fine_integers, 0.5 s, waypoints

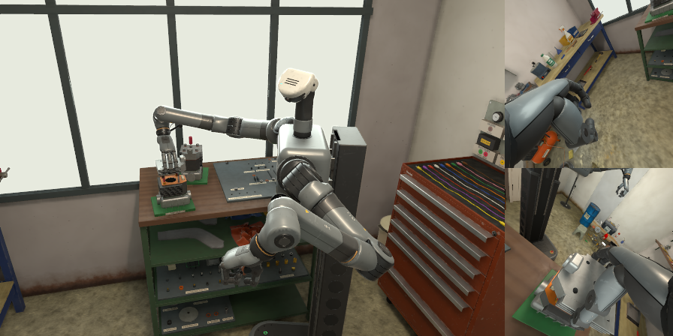R 613 -321 214, -1 -1 -100, -38 92 -1, 96, tips 17 -13 121, 30 112 119, 6 112 122, -19 112 119. L 221 509 285, 0 0 -100, -98 19 0, 10, tips 18 -28 107, 26 -65 109, 6 -44 75, -13 -40 67. Camera 156 1247 957, 5 -90 -43, -100 -6 2
61254,-32074,21435,6127,-30733,111,9600,1672,-1343,12073,2979,11228,11878,560,11191,12231,-1852,11231,11874,22140,50918,28460,19927,-24264,-6,1013,1757,-2779,10743,2560,-6502,10905,560,-4382,7462,-1310,-4025,6670

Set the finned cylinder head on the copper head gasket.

61121,-31863,22050,6112,-30772,109,9447,1565,859,12373,2984,9473,12369,560,9703,12429,-1853,10244,12171,22051,51032,28423,19943,-24251,18,1030,1760,-2757,10754,2537,-6513,10867,560,-4387,7419,-1312,-4025,6681
